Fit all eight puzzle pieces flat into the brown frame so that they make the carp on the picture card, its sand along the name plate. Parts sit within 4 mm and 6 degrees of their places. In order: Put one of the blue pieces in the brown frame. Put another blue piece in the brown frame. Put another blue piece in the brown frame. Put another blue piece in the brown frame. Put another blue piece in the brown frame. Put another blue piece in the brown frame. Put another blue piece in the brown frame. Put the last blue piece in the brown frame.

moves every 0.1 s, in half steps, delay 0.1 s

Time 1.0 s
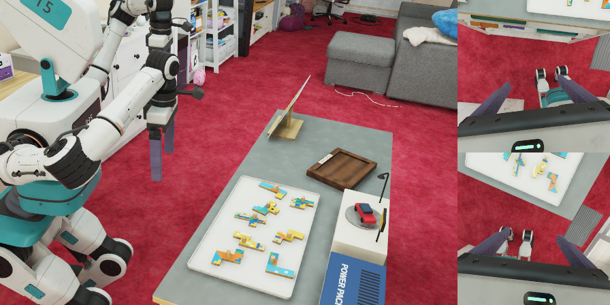C530 R466646486500600500490500400128e429613429 L453628576500600500490500400128e412583635

hold
R500496500 L500496500
R500484500e500484500 L500484500e500484500
R500468500e500466500 L500468500e500466500
R500454500e500456500 L500454500e500456500
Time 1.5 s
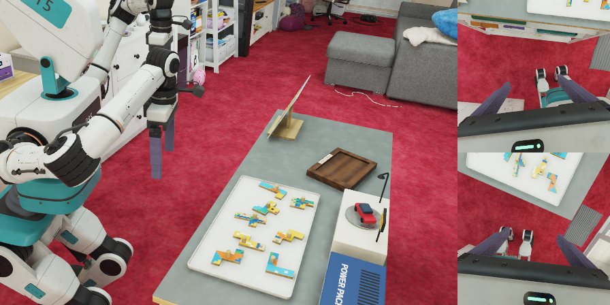C530 R466644486500600500490500400128e429611430 L453626575500600500490500400128e412582635

R500446500e501452503 L500446500e499454497
R500450500e501454503 L500450500e499456497
R500458500e500458500 L500458500e500458500
R500458500e500458500 L500458500e500458500
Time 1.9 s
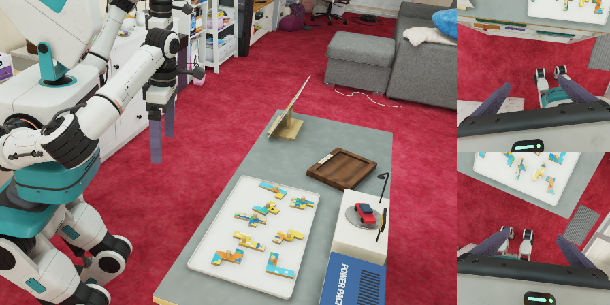C530 R466633486500600500490500400128e430601430 L453615576500600500491500400128e412572634

R500460500e500458500 L500460500e500458500
R500460500e500460500 L500460500e500460500
R500464500e501462498 L500464500e499462502
R500474500e500466496 L500474500e500464504
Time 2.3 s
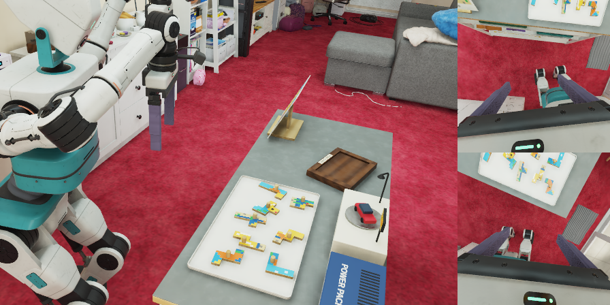C530 R466624486500600500490500400128e429592430 L453606576500600500491500400128e412563634

Le500480504
R500498500
hold
hold
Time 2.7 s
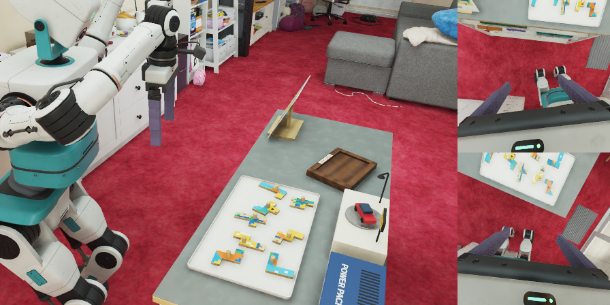C530 R466622486500600500490500400128e429588429 L453604576500600500491500400128e412558635

hold
L500498500
B500500505
B500500514
B500500524
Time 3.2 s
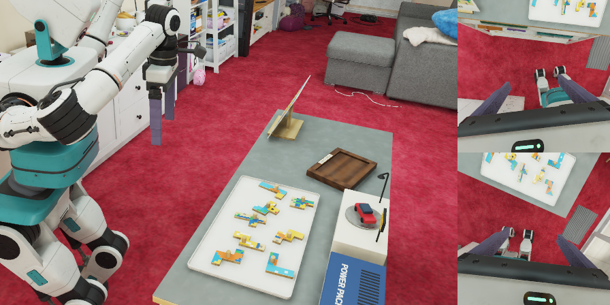C530 R467621486500600500491500400128e430588430 L453603576500600500492500400128e412558635

R501500503 B500500533
L499500502 B500500541
B500500549
B500500557
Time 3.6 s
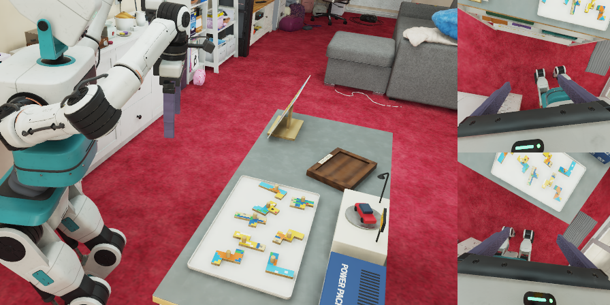C530 R472622498500600500502500400128e440588436 L448603585500600500502500400128e402558639

B500500564
B500500569
B500500573
R499500502 B500500576
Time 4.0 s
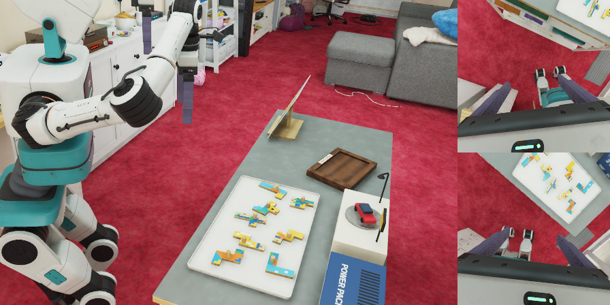C530 R477622519500600500522500402128e458588452 L436603600500600500522500403128e382558643

B500500579
B500500580
B500500579
B500500578
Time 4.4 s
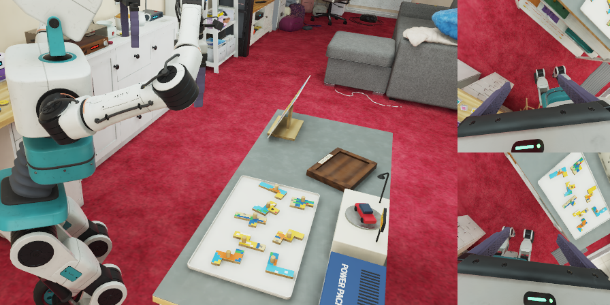C530 R478622546500600500545500411128e475588476 L419603615500600500545500411128e356558643

B500500575
B500500572
B500500567
B500500561
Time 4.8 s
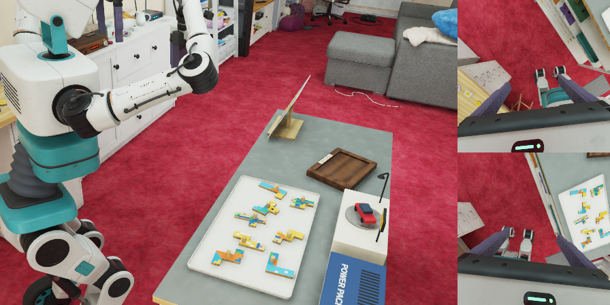C530 R473622571500600500564500423128e486588502 L400603624500600500564500423128e331558638

B500500553
B500500546
R503500499 B500500538
B500500529
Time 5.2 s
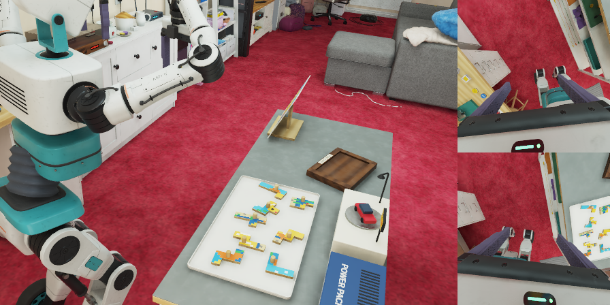C530 R466622586500600500575500434128e490588522 L385603628500600500575500434128e315558630

R501500498 B500500519
R501500498 B500500509
L503500499
hold
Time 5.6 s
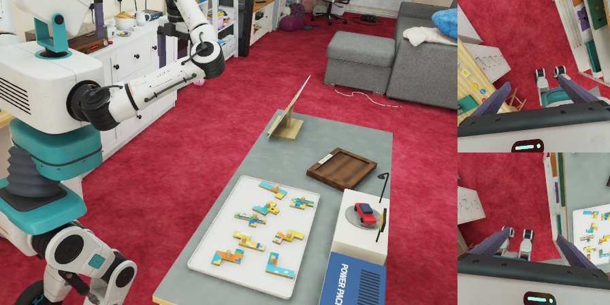C530 R464622591500600500578500438128e491588530 L381603629500600500579500438128e309558626

hold
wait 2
B503500497
B511500489
B522500479
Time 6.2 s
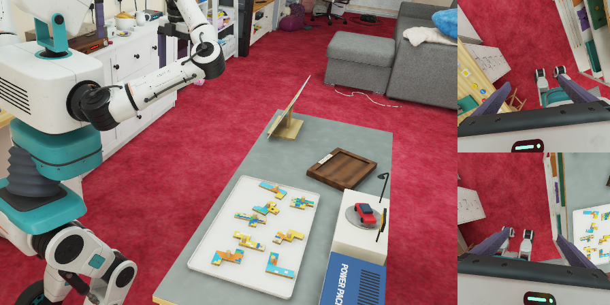C530 R464621591500600500578500438128e491588529 L382603629500600500578500438128e310558627

B533499469
R504502502 B543498460
B551498453
L504500500 B557497446
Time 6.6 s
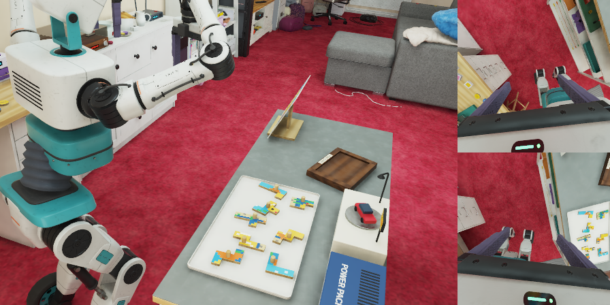C530 R477621592500600500572500431128e499588528 L399603637500600500572500431128e327558642

B562497441
B565496439
B565496438
R501500498 B564496438
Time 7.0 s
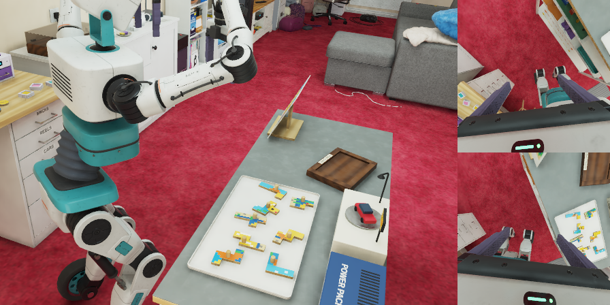C530 R504621592500600500559500419128e514588525 L435603650500600500559500419128e365558667

B562497440
B558497445
B552497451
B544498458
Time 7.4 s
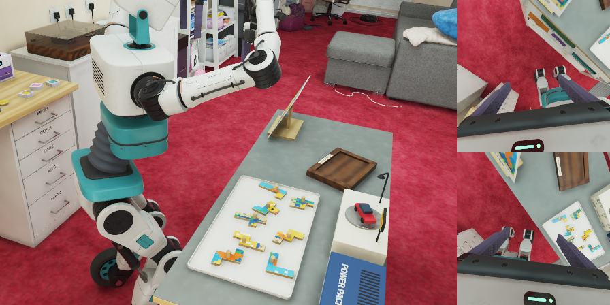C530 R531622586500600500543500410128e529588519 L474603656499600500544500410128e408558685

B535499466
B525500476
R497498501 B514500487
L496500500
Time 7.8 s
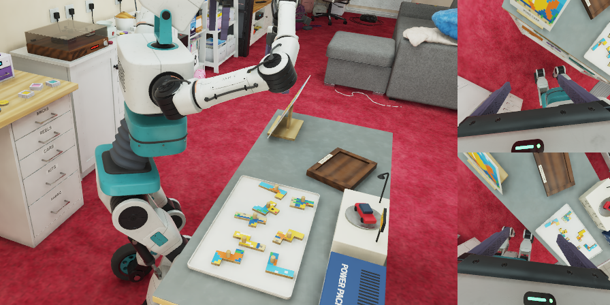C530 R547622580499600500533500406128e537588514 L497604656499600500534500406128e434558692

hold
R497500501
hold
hold
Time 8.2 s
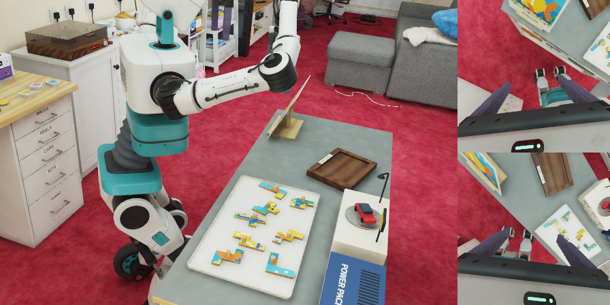C530 R547621580500600500533500406128e537588513 L497603656500600500533500406128e436558692

hold
hold
B500500499
B500500495
B500500489
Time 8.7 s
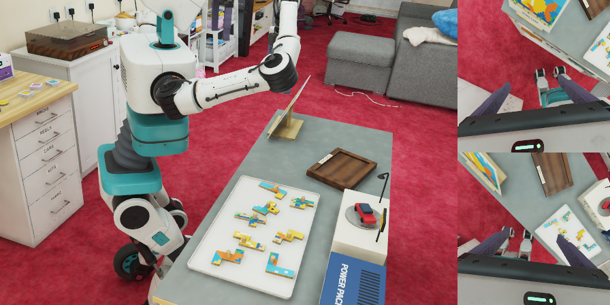C530 R547622580500600500533500405128e537588513 L498604656500600500533500406128e436558692

B500500482
B500500476
R501500498 B500500469
B500500463
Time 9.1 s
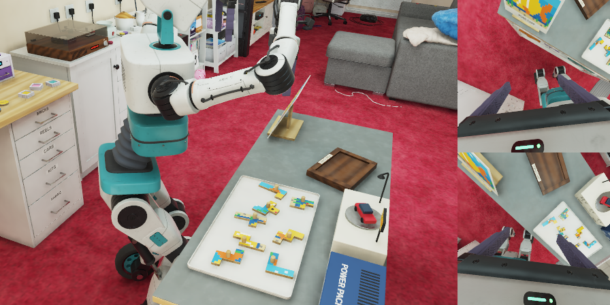C530 R547622574500600500528500404128e534588508 L501604653500600500528500404128e441558692

L501500498 B500500457
B500500451
B500500446
B500500442
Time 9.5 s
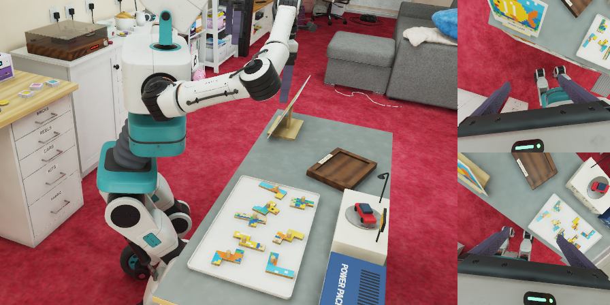C530 R545622560500600500515500401128e523588496 L510604644500600500516500401128e455558691

R498500499 B500500437
B500500432
L501500498 B500500429
R501500498 B500500426
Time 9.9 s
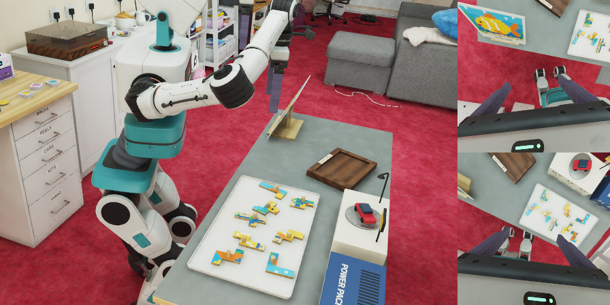C530 R538622540500600500496500400128e504588482 L520604629500600500496500400128e475558685

B500500423
B500500420
B500500418
B500500417
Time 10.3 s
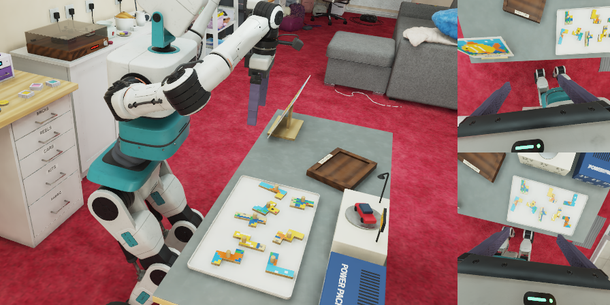C530 R525622517500600500473500404128e478588469 L528604608500600500473500404128e498558673

B500500417
B500500416
B500500416
B500500417
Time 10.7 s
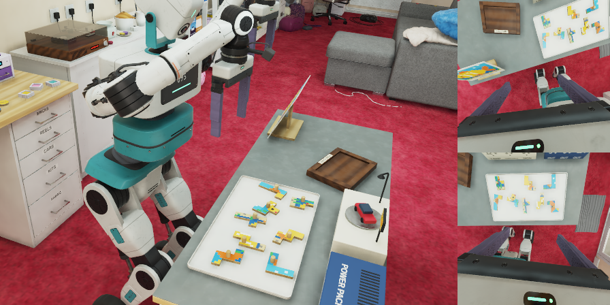C530 R505622497500600500449500414128e447588462 L531604584500600500449500414128e519558655

B500500419
B500500421
B500500423
B500500426
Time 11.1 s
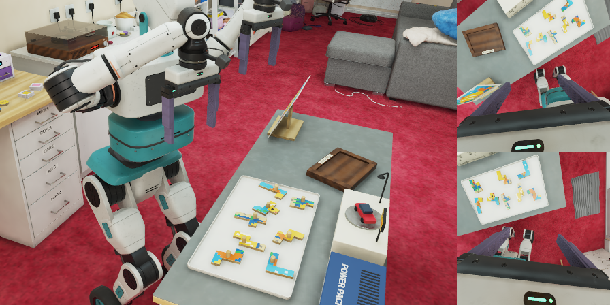C530 R481622483500600500429500429128e417588464 L528604561500600501430500429128e534558633

B500500429
B500500433
B500500438
B500500442
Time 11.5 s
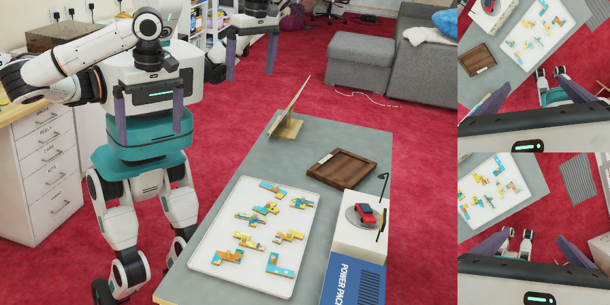C530 R458622476500600500416500446128e391588471 L520604542500600501416500446128e542558611

B500500447
B500500452
R502500501 L502500501 B500500458
B500500464
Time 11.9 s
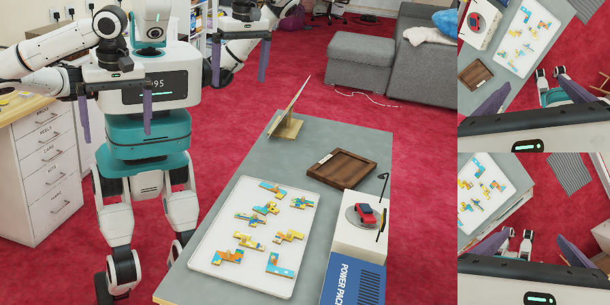C530 R439622475500600500408500461128e373588480 L512604529500600500408500461128e545558593

B500500470
B500500476
B500500483
R502500501 L501500503 B500500489
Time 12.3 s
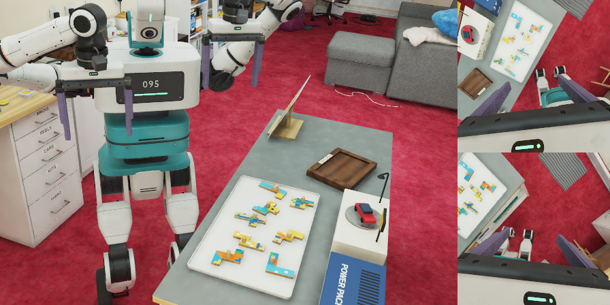C530 R429622475500600500405500470128e363588487 L507604522500600500405500470128e545558583

hold
hold
hold
hold
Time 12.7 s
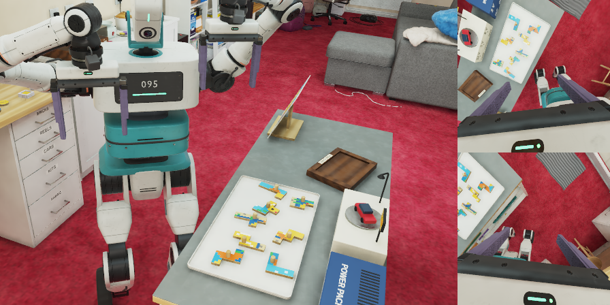C530 R427622475500600500404500472128e361588488 L505604521500600500404500472128e545558581

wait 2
L506498500500498500500
L514496502498494499500
L526494504496492500500e508504523
L536494506494488500500e508504532
